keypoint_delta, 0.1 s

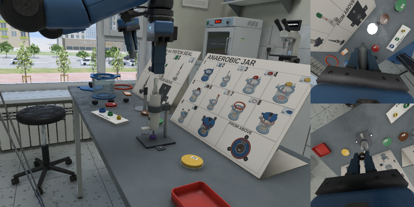R 12 77 626, 1 100 0, -24 0 97, 19. L -101 40 1020, 16 98 7, -49 14 -86, 25. Base. Camera 304, 1 27 96, 100 -5 0

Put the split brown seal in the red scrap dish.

R508508477494499518503499482 L500500500513496521489503478 B500500500
